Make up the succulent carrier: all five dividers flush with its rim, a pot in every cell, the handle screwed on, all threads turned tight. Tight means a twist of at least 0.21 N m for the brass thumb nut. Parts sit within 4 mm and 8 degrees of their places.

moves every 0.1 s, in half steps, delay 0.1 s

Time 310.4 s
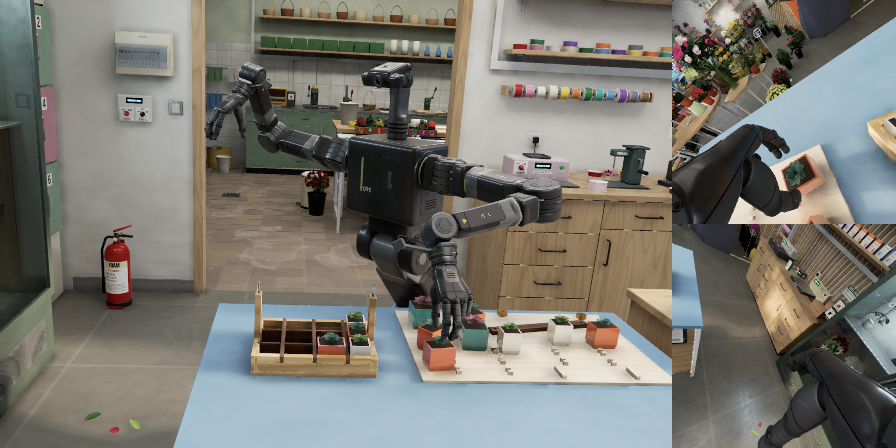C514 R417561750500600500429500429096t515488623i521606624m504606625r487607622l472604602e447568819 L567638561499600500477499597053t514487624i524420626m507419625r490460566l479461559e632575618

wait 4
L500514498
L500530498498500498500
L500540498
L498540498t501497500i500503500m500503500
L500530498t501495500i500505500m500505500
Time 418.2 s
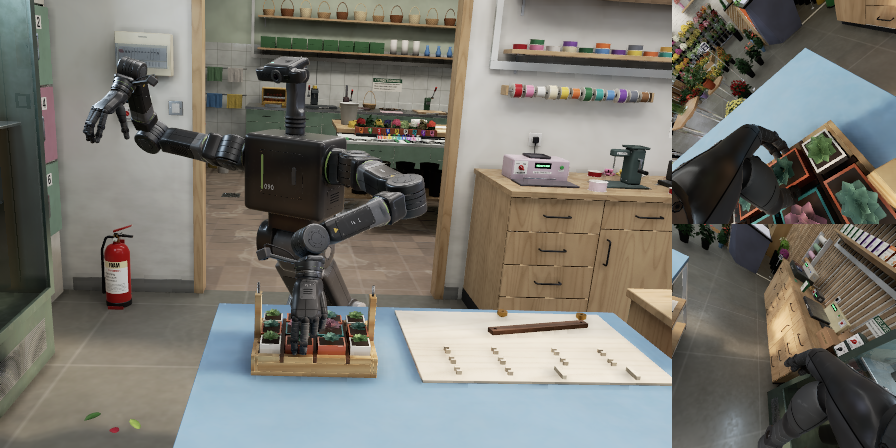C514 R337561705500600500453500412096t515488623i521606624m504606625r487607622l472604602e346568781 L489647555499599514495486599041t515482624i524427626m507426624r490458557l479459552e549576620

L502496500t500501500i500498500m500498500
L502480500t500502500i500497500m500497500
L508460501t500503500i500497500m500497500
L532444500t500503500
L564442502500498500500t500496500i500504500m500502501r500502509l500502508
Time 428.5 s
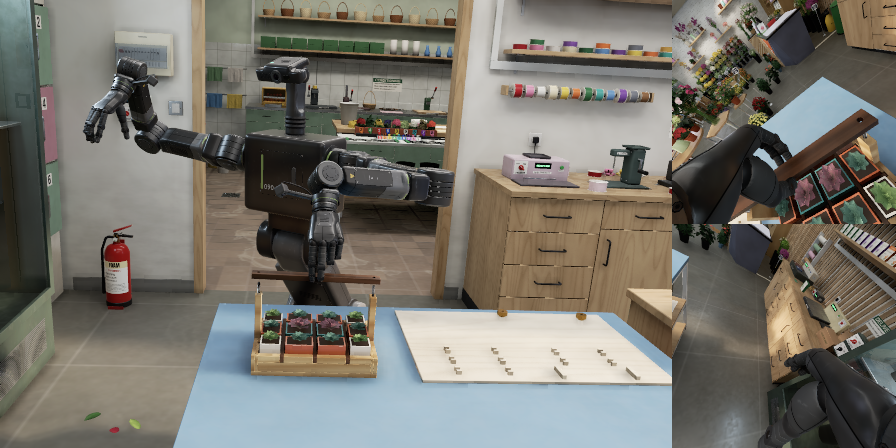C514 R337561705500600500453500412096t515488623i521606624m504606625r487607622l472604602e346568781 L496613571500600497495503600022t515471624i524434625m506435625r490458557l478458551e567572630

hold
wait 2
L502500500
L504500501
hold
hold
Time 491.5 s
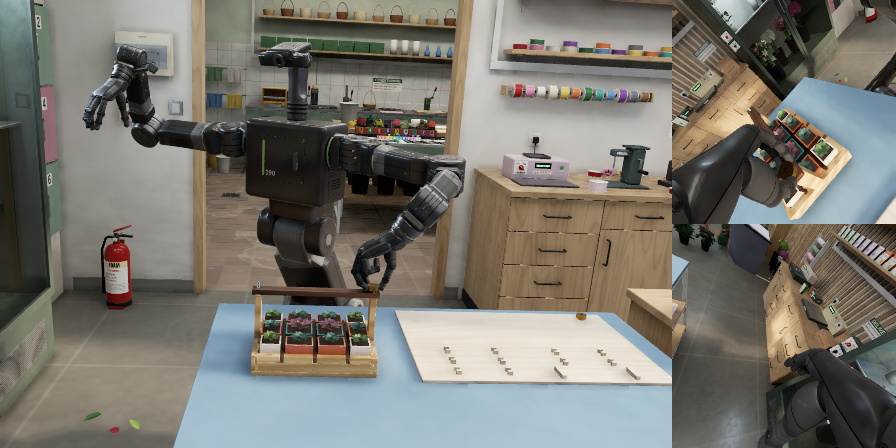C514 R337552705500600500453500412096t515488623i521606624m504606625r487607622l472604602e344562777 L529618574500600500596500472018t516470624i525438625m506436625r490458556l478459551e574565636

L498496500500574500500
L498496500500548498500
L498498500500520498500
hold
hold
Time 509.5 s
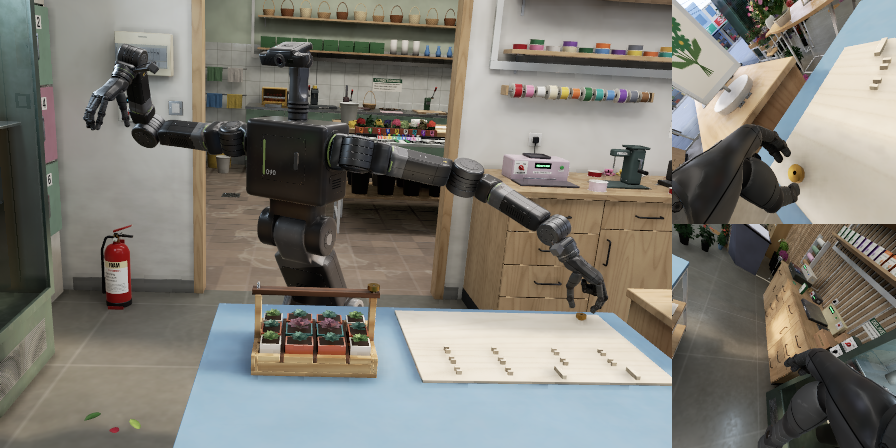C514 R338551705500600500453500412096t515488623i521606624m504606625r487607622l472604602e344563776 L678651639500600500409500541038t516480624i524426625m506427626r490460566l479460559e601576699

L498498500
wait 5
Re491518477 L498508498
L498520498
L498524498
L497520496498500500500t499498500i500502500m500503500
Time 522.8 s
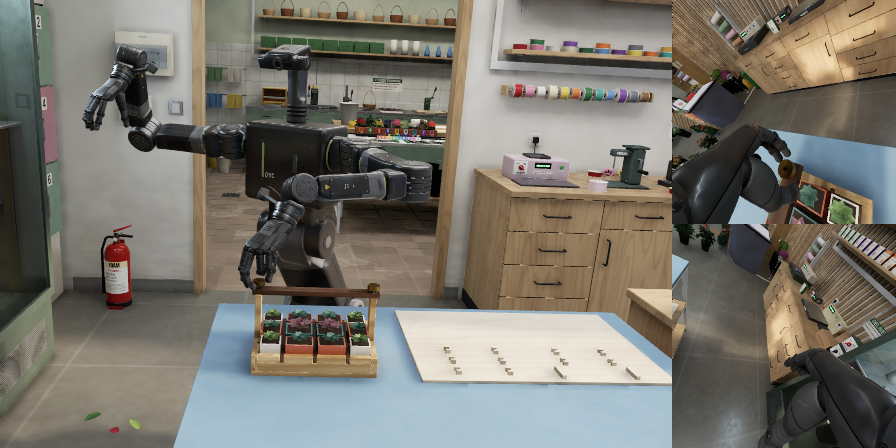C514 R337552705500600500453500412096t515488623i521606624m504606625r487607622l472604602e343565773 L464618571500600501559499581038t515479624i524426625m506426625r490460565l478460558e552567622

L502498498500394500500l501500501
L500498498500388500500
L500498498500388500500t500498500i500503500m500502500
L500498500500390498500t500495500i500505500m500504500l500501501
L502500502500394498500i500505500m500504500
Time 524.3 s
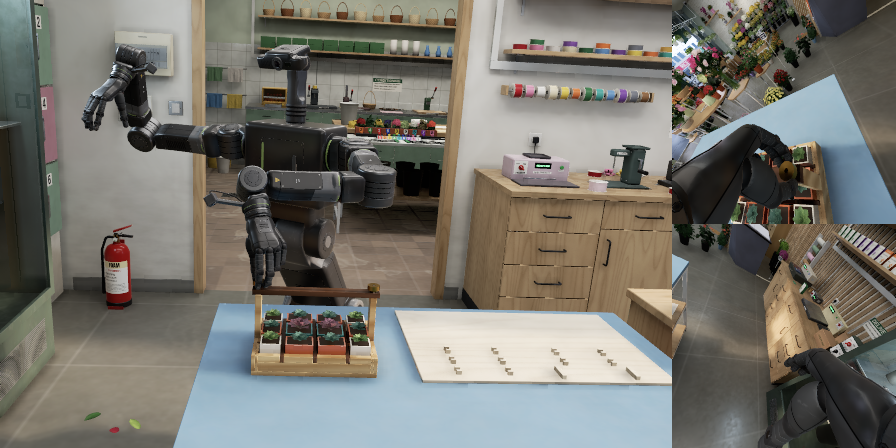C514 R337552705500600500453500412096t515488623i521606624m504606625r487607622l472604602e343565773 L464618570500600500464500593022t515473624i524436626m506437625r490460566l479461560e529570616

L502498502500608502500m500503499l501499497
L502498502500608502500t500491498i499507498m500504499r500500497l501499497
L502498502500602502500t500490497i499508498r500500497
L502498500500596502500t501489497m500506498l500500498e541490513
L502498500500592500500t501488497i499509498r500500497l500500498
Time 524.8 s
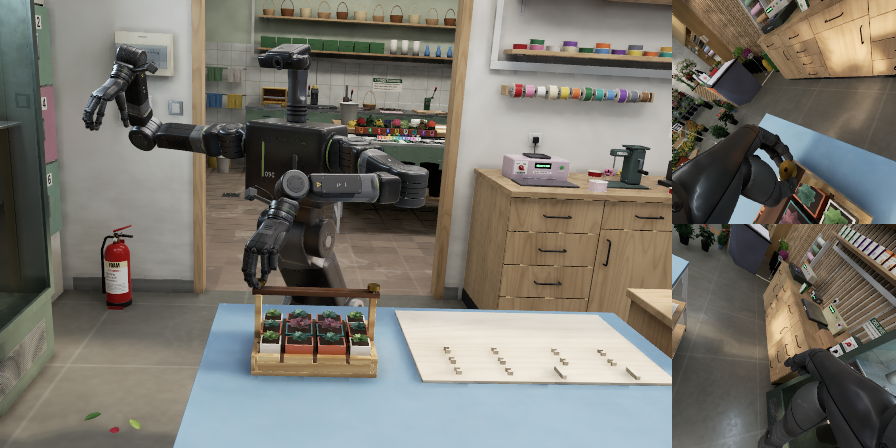C514 R337552705500600500453500412096t515488623i521606624m504606625r487607622l472604602e343565774 L464618570500600500553500585020t515471624i524436626m506436625r490460561l479460555e549570621

L502498500500588500500l500500498
L502498500502586502500r500499497l500499498
L502498500502588502500t500489497l500499498
L502498500500590500500
L502498500500596500500r500499499l500499498
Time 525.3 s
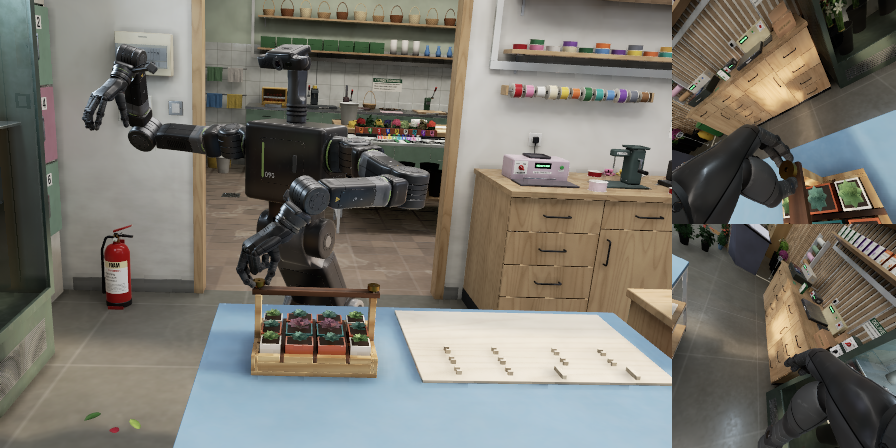C514 R337552705500600500453500412096t515488623i521606624m504606625r487607622l472604602e343565773 L464618570500600501597500524019t516471624i525437626m506437625r490459558l478459552e550571621

L502498500500602500500
L502498502500604502500t500492498i498506498m500503499r499499499e392496478
L502498502500598502500r499499499
L504498501498582500500t500490498i498507498m500504499
L504498501498548500500t500489497r500499499
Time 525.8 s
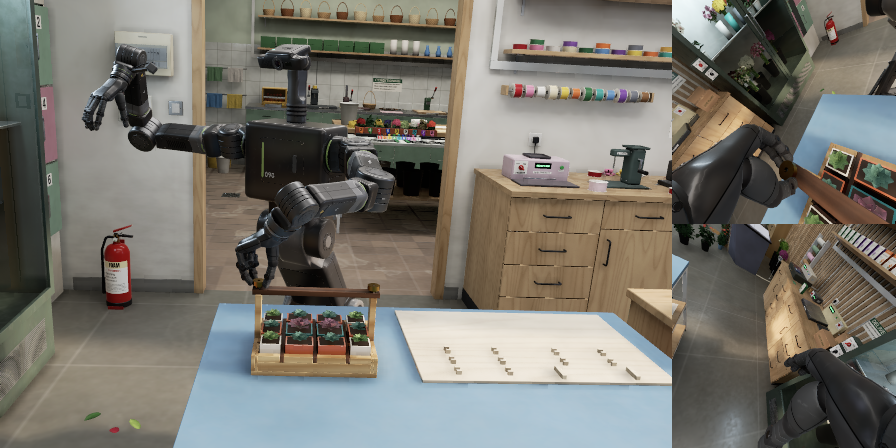C514 R337552705500600500453500412096t515488623i521606624m504606625r487607622l472604602e343565773 L464618570500600501582501442020t516472624i524437626m506437625r490458556l478458551e527572616

L504498501498518498500t500488497i498508498
L504498501
Lt499491498i499506498m501502499
Lt499492498i499505498
L504498501500504500500t500497499i500503499m500501499
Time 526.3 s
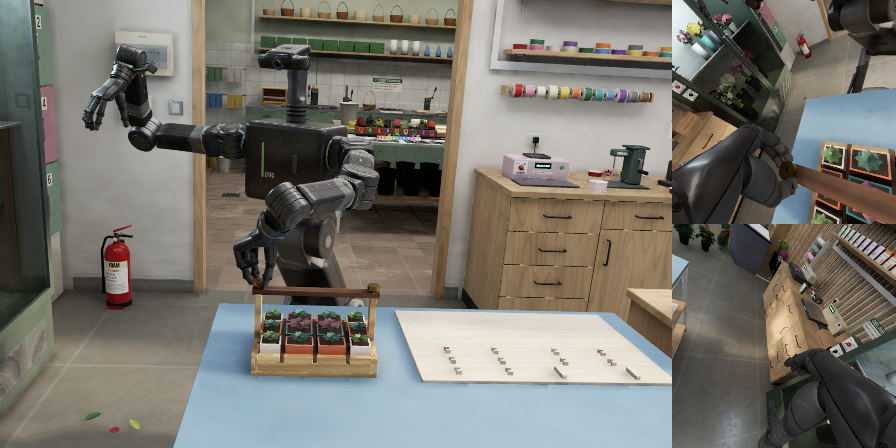C514 R337552705500600500453500412096t515488623i521606624m504606625r487607622l472604602e343565773 L464618570500600500573500431020t515472624i524437626m506437625r490457556l478458551e518571616

L504498501500508500500t501500500i499500500m499500500
L502498500500484500500t500501500i500499500m499500500e530496502
L504498501500444500500t500502500i500498500m500499500
L506500501500414500500t500502500i500498500m500497500
L506500501500400502500t500504500i500497500m500495500
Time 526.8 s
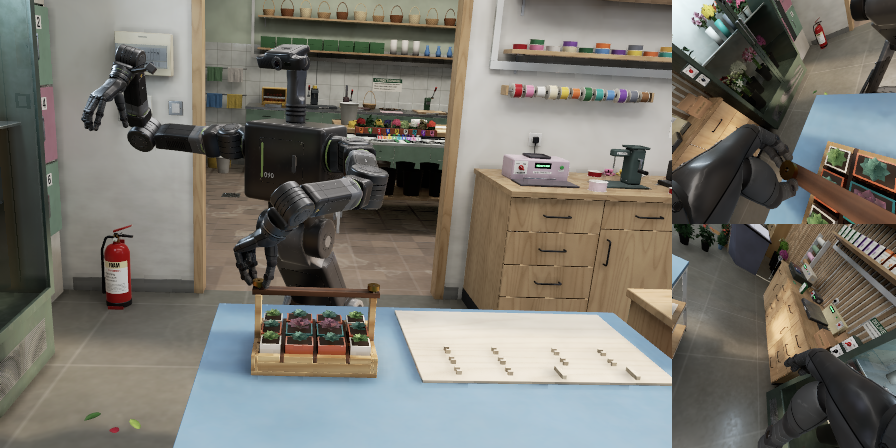C514 R337552705500600500453500412096t515488623i521606624m504606625r487607622l472604602e343565773 L464618570501600501586499449024t515474624i524434626m505436625r490457556l478458551e524571616

L502496502500396502500t500507500i499492500m500492500r500500503l500502504e610494520
L502496502500400502500t500505500m501493500r500501504l500501503
L500496502500406502500t500503500r500502507l501502506
L500498502498412502500r500501504l501501503
L500498502500416502500r500499504l500500502
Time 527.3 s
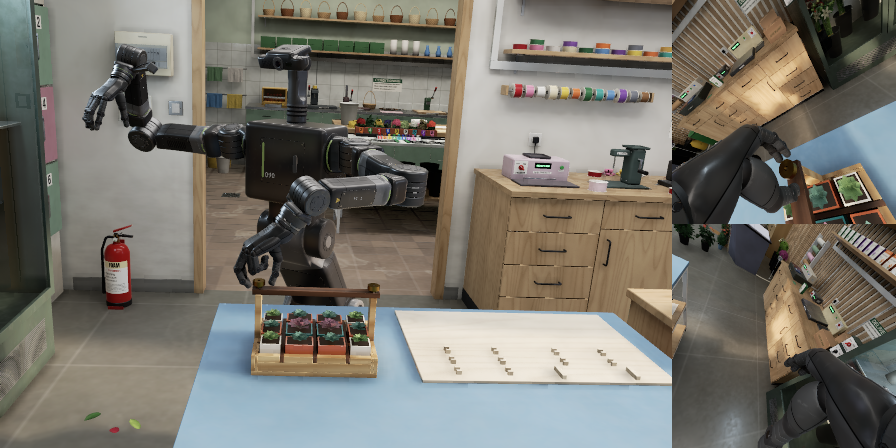C514 R337552705500600500453500412096t515488623i521606624m504606625r487607622l472604602e343565773 L464618570501600501595499532038t515480624i523426626m506427625r490459561l478460555e549570621

L500498502500416502500r500500502l500500502
L500498500500414500500r500500502e496512499
L500498500500410500500
L502500498500402500500r500501501l501500502
L502498498500396500500r500501501
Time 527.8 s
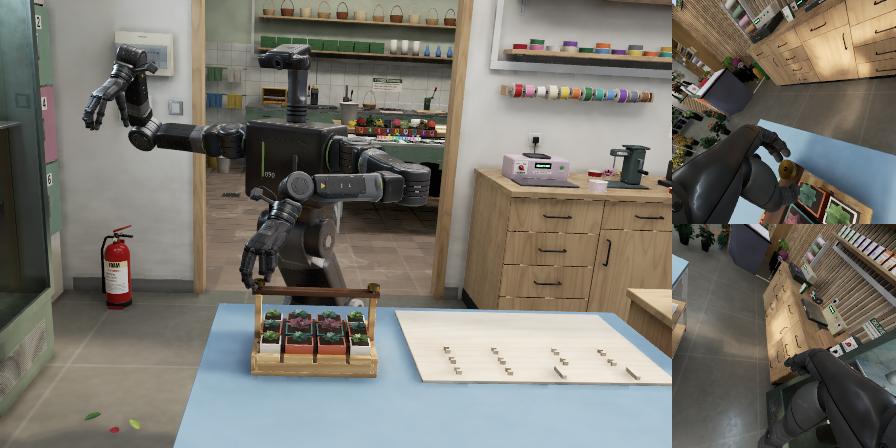C514 R337552705500600500453500412096t515488623i521606624m504606625r487607622l472604602e343565773 L464618571500600501548499588039t515480624i523426626m506426625r490459564l478461558e551569622

L500498500500392500500
L500498500500390500500t500496500i501505499m500503500r500500501
L502498500500392498500t500495500i501507499m500504500
L502498500500402498500t500495500m500504500e407500488
Re500500500 L502500502500438498500t499495500i500504500m500504500
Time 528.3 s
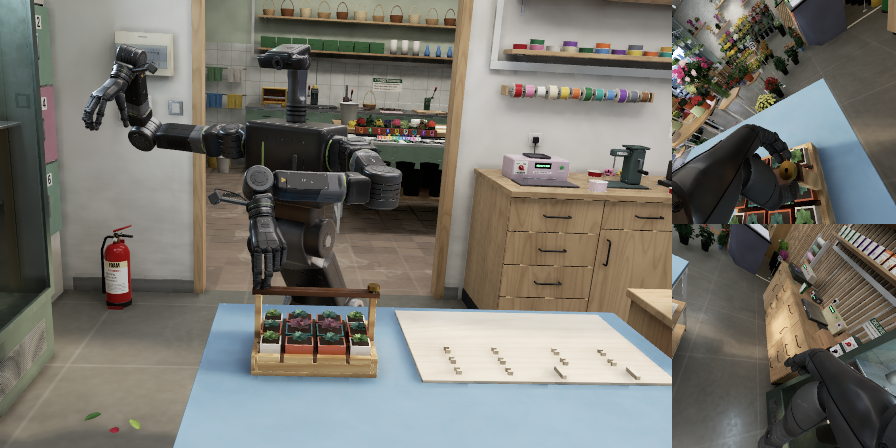C514 R337552705500600500453500412096t515488623i521606624m504606625r487607622l472604602e343565773 L464618570499600500458500591031t516477624i524431625m506429625r490460566l479461559e533571617

Lt499496500i500504500m500504500
L506498501t500496500i500504500m500504500
Lt500495500i500504500m500504500
Lt500500499i500499500m500504500
L502500500500508500500m500505500
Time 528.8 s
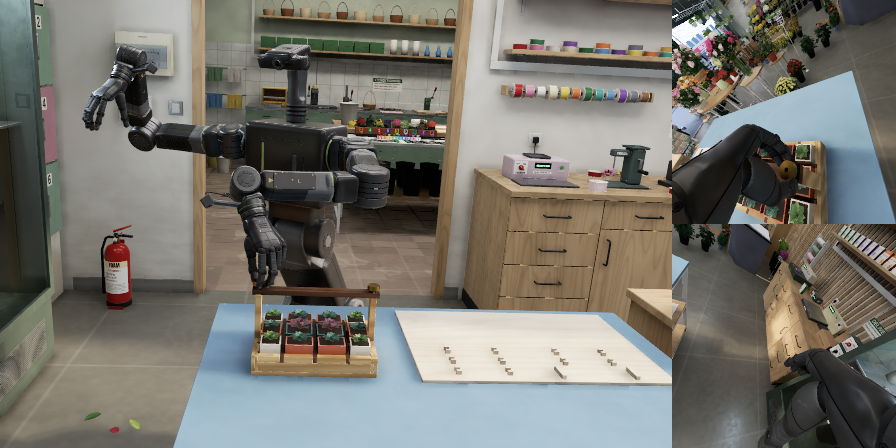C514 R337552705500600500453500412096t515488623i521606624m504606625r487607622l472604602e343565773 L464618570500600499442500581022t515472625i524436625m506435625r490459566l479461560e525570616

L502500500500544500500t500495499i499502500m500501500
L504500501502582500500t500489498i499505499m500502498r500500498l500500498
L504498501502600500500t500491498m500502498r500500497
L506498501500604502500t500491498m500504498l501500497
L504498501500604502500t499490498i499504499r500500497e582496521
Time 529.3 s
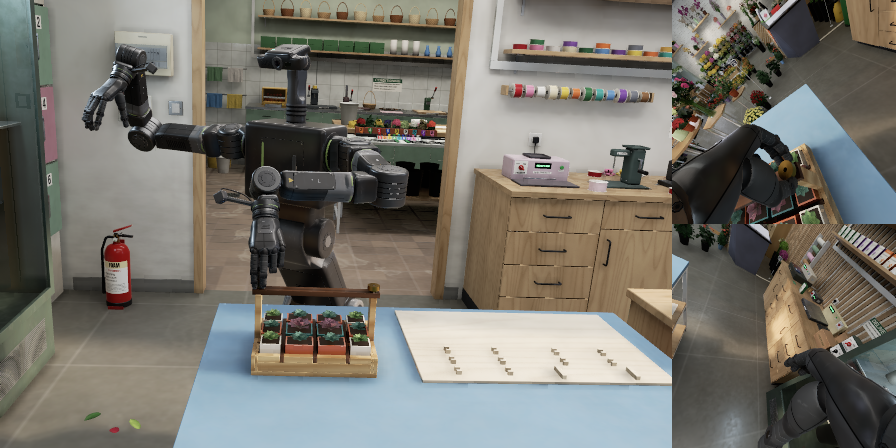C514 R337552705500600500453500412096t515488623i521606624m504606625r487607622l472604602e343565773 L464618570500600501494499600020t516471624i524437625m506435625r490460564l479461558e537570617

L504498501500604502500t499489497i499505498m500505498r500500497l501500498
L504498499500600502500t499488497i499506498m500506498l500500498
L504498499500594502500i499507498r500500497l500500498e535492513
L502498498500592502500l500500498
L502498498500590502500r500499497l500499498
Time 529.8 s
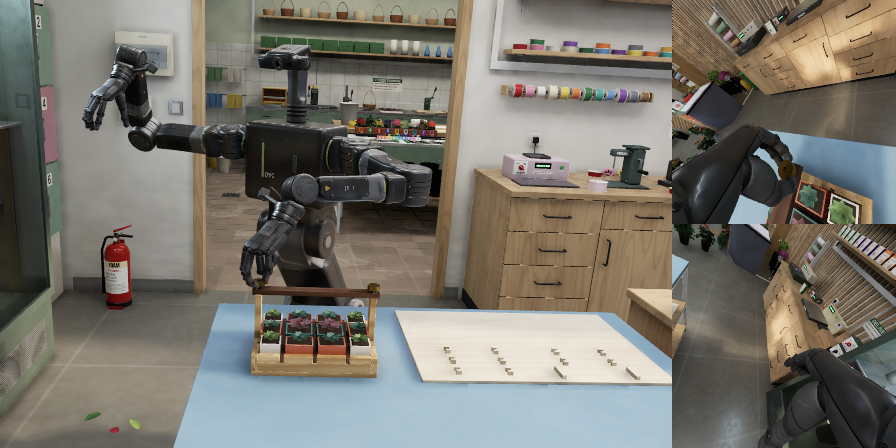C514 R337552705500600500453500412096t515488623i521606624m504606625r487607622l472604602e343565773 L464618571500600501572499569020t516470624i524436625m506435625r490460560l479460555e552570622

L502498498500590502500l500499498
L502498498500588502500
L502498498500592502500t499488497r500499498l500499498
L500498498500598500500
L500498498502602500500
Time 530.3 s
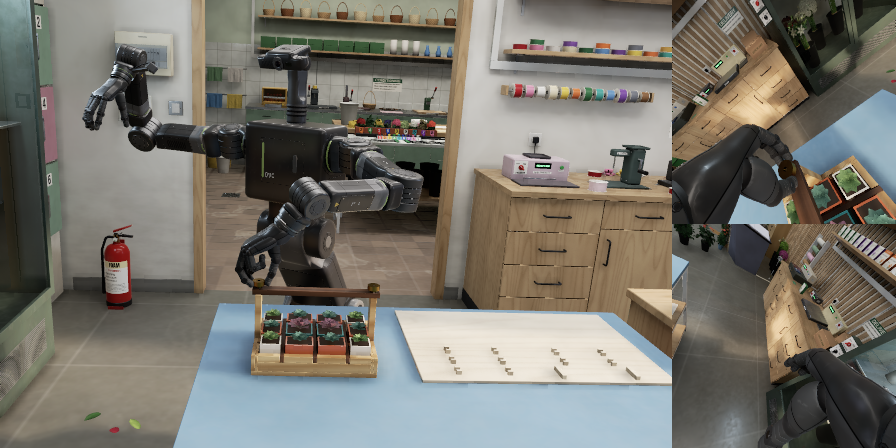C514 R337552705500600500453500412096t515488623i521606624m504606625r487607622l472604602e343565773 L465618570501600500600499497020t516470624i524436625m506435625r490458557l478459552e546573620

L500496500502600500500r499499499e383486483
L500498500502592500500
L500496500500564500500
hold
L500496502500508500500
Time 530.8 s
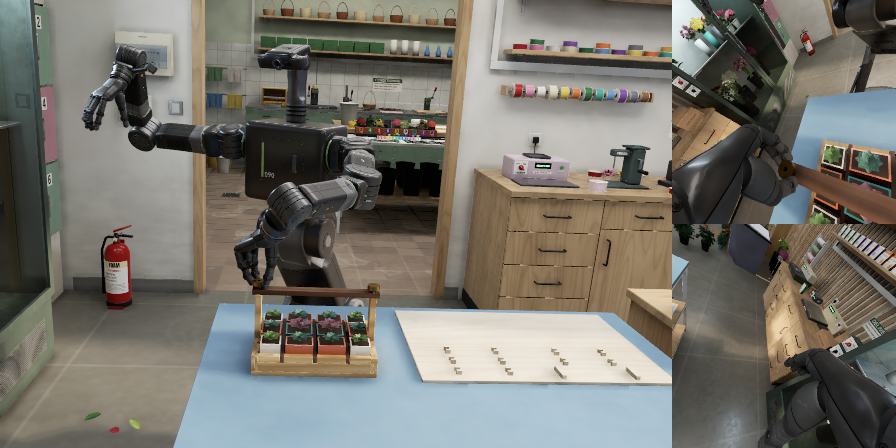C514 R337552705500600500453500412096t515488623i521606624m504606625r487607622l472604602e343565773 L464618570501600500574499432020t516470624i524436625m507435625r490458556l478459551e520571616

hold
hold
L500498502502506500500t499493498i500504499m500504498
L500498502500504500500t500499500i500501500m500501500
L500498500500472500500t500501500i500499500m500499500
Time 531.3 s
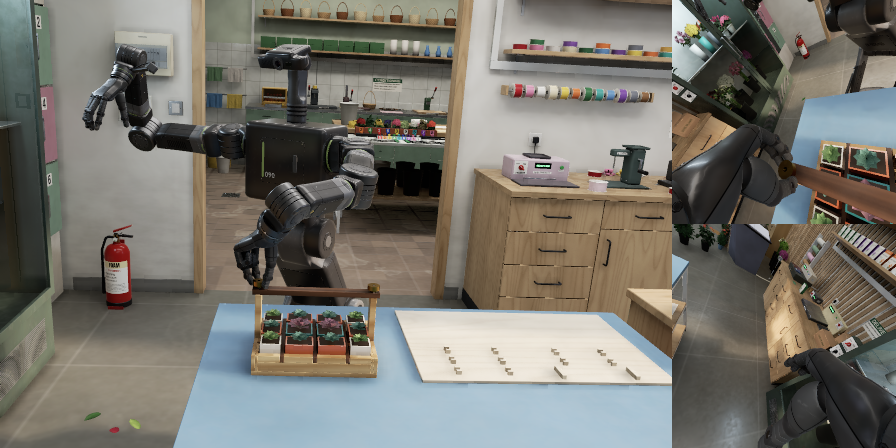C514 R337552705500600500453500412096t515488623i521606624m504606625r487607622l472604602e343565773 L464618570501600501571500430020t516471624i524436625m507435625r490458556l478459551e517571616

L502498500500434500500t500501500i500498500m500498500e602510503
L504498501500408502500t499501500i500497500m500497500
L506498503500398502500t500502500i500497500m500497500
L504498503500398502500t500507500i499493500m500493500r500501502l500501501e604492522
L502498502500404502500t499506500r500501503l500501503
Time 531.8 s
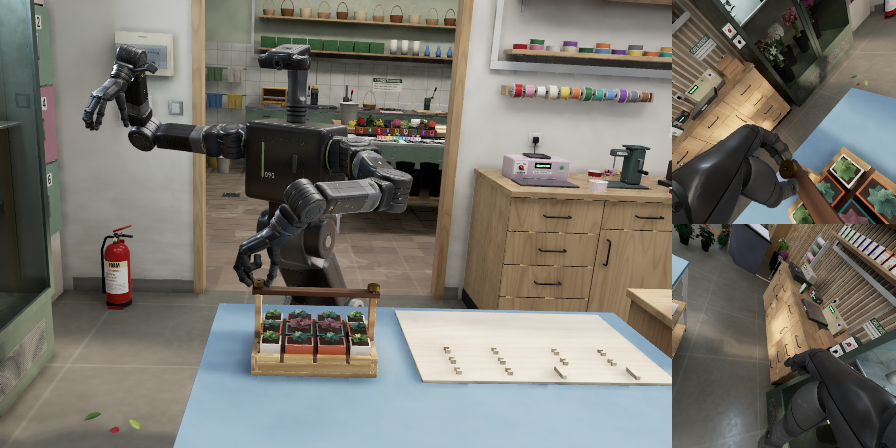C514 R337552705500600500453500412096t515488623i521606624m504606625r487607622l472604602e343565773 L464618570501600500599499488027t516474625i524432625m507432625r490458556l478459551e539573618

L500496502500408502500r500502507l501503504
L500498502500412502500r500501506l501501505
L500498502500414502500
L502500502500412502500r500500502l500500503e508498503
L502498500500408500500r500500502e488518496
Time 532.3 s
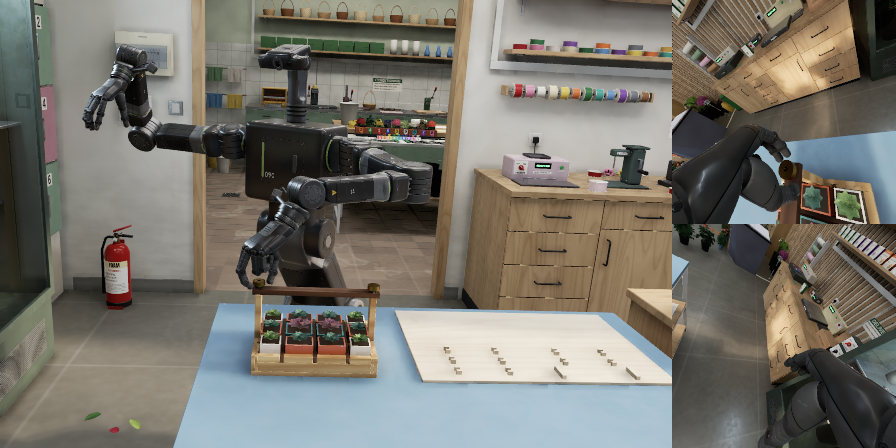C514 R337552705500600500453500412096t515488623i521606624m504606625r487607622l472604602e343565773 L464618571500600500579500562038t516479625i523427625m507427625r490460563l479461557e552568622

L502498498500402500500r500500502l500500502
L500496498500398500500r500500502
L500498498500394500500
L500498498500392500500t500498500i500501500l501500501
L500500498500392500500t500494500i500505500m500505500e410502482
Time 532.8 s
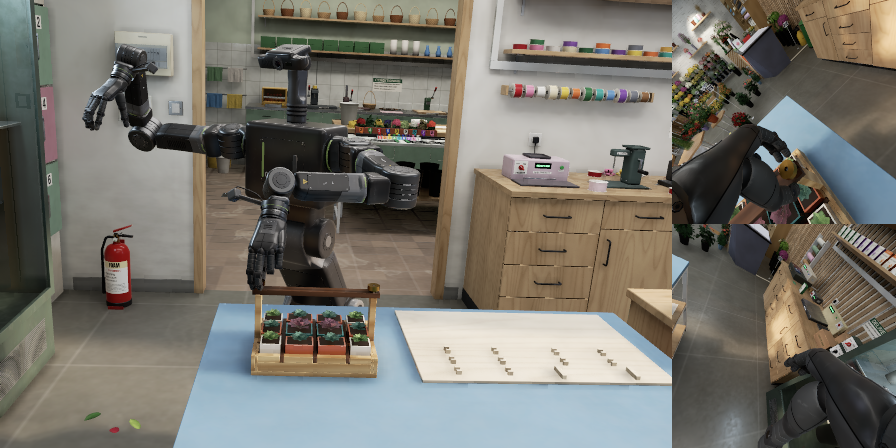C514 R337552705500600500453500412096t515488623i521606624m504606625r487607622l472604602e343565773 L464618570499600500503500600038t515479625i523427625m507427625r490460566l478461559e544571619

L502500500500394498500
L502498502500418498500t499494500i500505500
L502498502500458498500t499494500i500505500m500505500
L504498501t500495500i500505500m500505500
Lt500499499i500505500m500505500
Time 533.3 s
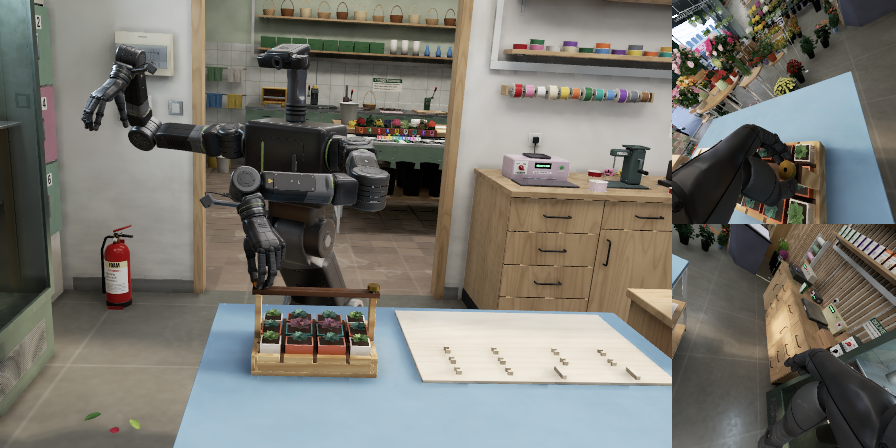C514 R336552705500600500453500412096t515488623i521606624m504606625r487607622l472604602e343565774 L464618570499600499442500581024t515472625i523434626m507433625r490460566l479461560e525572616

Lt500497499i500501500m499500500
Lt500491498i500502499m500501499l500500499
L502500500502526500500t501486496i500504498m500503498r500500497l500500497
L504500501502566500500t501483496i499506498m500505498e562490504
L506498501500596500500t501485496r500500497
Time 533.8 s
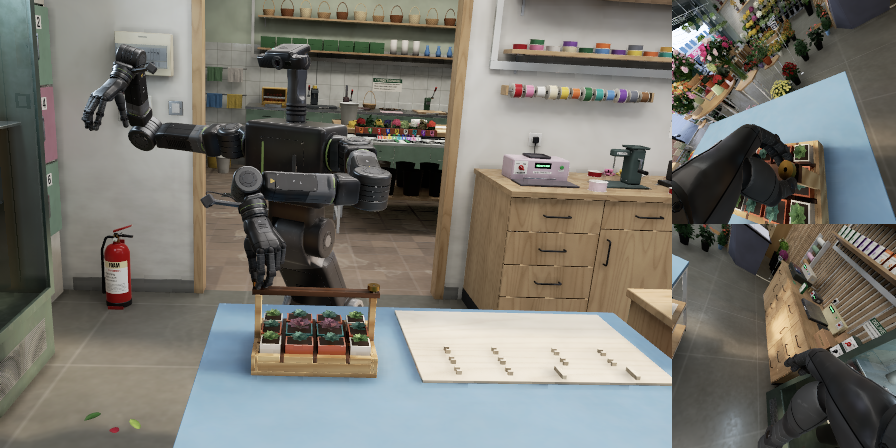C514 R337552705500600500453500412096t515488623i521606624m504606625r487607622l472604602e343565774 L464618570500600500452500588021t515471624i524435625m506435625r490460564l479461558e526572616

L504498501500606500500r500500497l501499498
L504498499500608500500i499507498l501499498
L504498499500606502500r500500497l501499498e578496522
L502498498500604502500r500500497l500500498
L502498498500596502500e539492513
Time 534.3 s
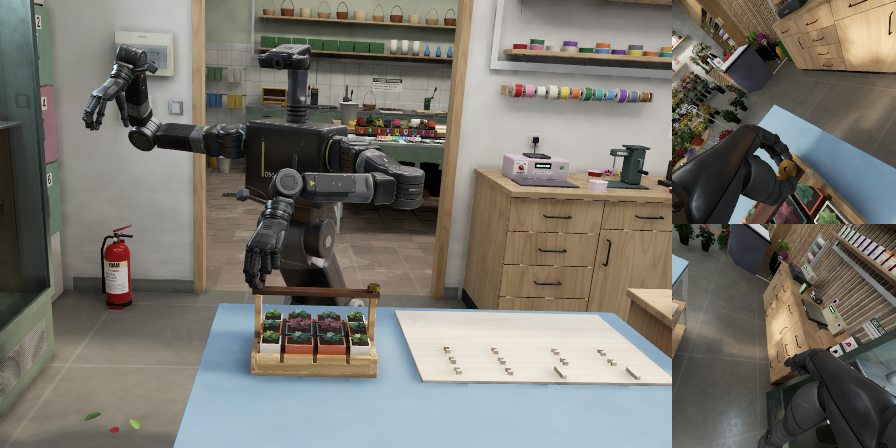C514 R337552705500600500453500412096t515488623i521606624m504606625r487607622l472604602e343565773 L464618571500600501540499592020t515470624i524435625m506435625r490460560l479460555e547571620

L502498498500590502500r500499497l500500498
L502498498500588502500
L502498498500588502500
L500498498500588502500t500487496r500499499l500499499
L500498500502592502500
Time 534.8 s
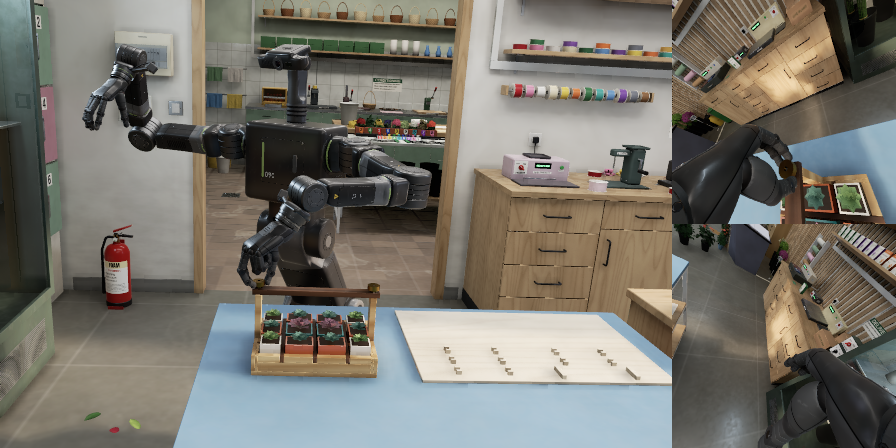C514 R337552705500600500453500412096t515488623i521606624m504606625r487607622l472604602e343565773 L464618570501600500593499536020t516470624i524435625m506435625r490459557l479460552e551571622

L500498500502596502500
L500498500500602502500m500505498r499499499l500499499e408502476
L500498500500602500500
L500498502500598500500
L500498502500588500500
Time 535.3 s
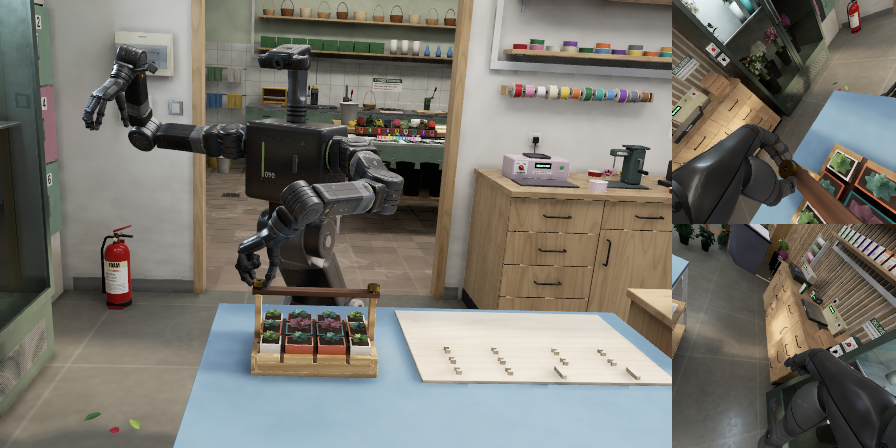C514 R337552705500600500453500412096t515488623i521606624m504606625r487607622l472604602e343565773 L464618570501600501589500454020t516470624i524435625m506435625r490458556l478458551e533573617

L500496502500556500500
hold
hold
hold
L502498502500506500500t499493498i500504499m500502499
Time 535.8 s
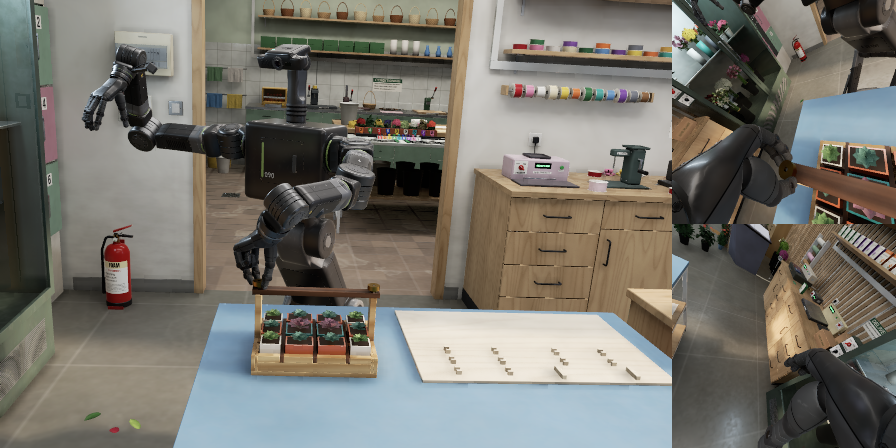C514 R337552705500600500453500412096t515488623i521606624m504606625r487607622l472604602e343565773 L464618570500600501569500428020t515471624i524435625m506436624r490458556l478458551e515571616

Lt501500500i500501500m500501500
L502498502498476500500t500501500i500499500m500499500e547500496
L502498500498440500500t500501500i500498500m500498500
L506500503500414500500t499501500i500497500m500497500
L506498503502400500500t501502500i500496500m500496500e623510514
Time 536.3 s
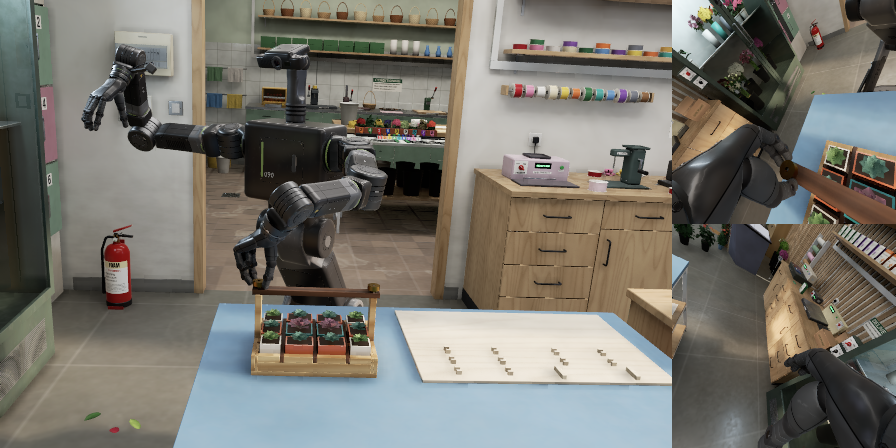C514 R337552705500600500453500412096t515488623i521606624m504606625r487607622l472604602e343565773 L464618570501600500584499446025t515474625i524434625m506434624r490458556l478458551e523571616

L504498503500396502500t501507499i500493500m500493500r500500503l501502502
L502498500500398502500t500506500i500495500m500494501r500501504l500501503
L500498502500402502500r501503504l501502506e574480522
L500496502500408502500r500501505l500500504
L500496502498414502500r500500504l500500502
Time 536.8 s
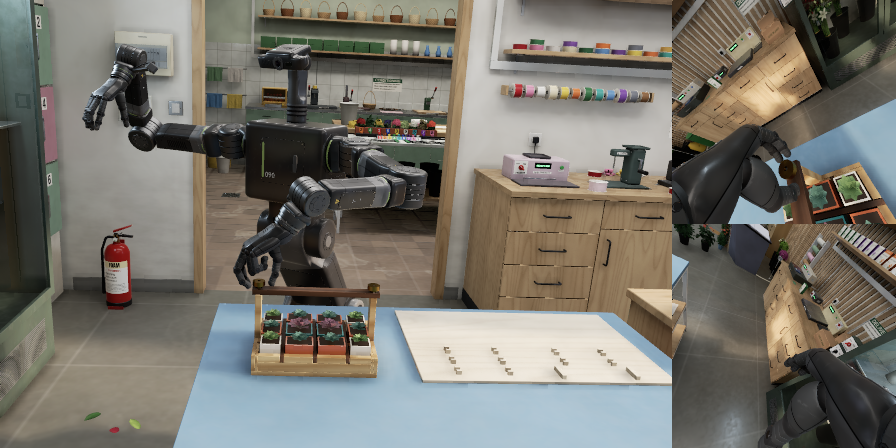C514 R337552705500600500453500412096t515488623i521606624m504606625r487607622l472604602e343565773 L464618570501600501595499530038t515480625i524427625m506427625r490460560l478460555e548571621

L502498500500414502500r500500504l500500502
L502498500500414502500r500500502e498514500
L502500500500410500500r500500502
L500500500500404500500l501500501
L500496498500396500500
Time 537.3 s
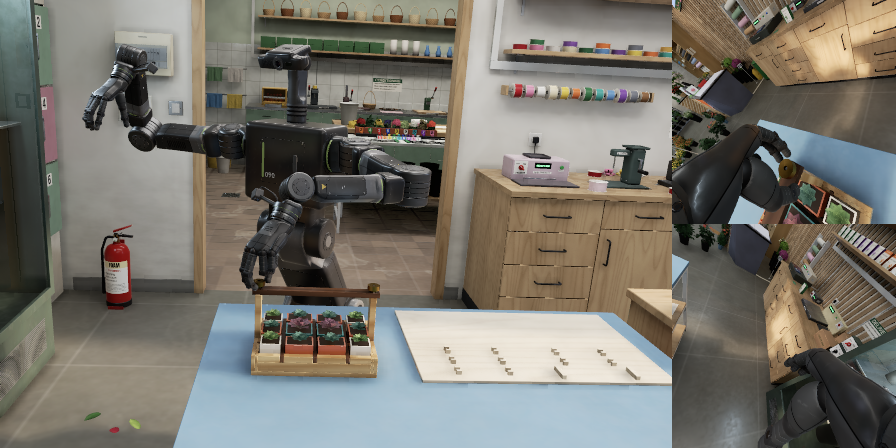C514 R337552705500600500453500412096t515488623i521606624m504606625r487607622l472604602e343565773 L464618571500600501548499588038t515480625i524427625m506427625r490460565l478460558e551570622

L500498498500394500500r500500501
L500498498500392500500t500494500i500504500m500505500l500501501
L502500500500390498500i500505500
L502498500500406498500t500494500m500505500
L502498502500446498500t500495500i500505500m500505500
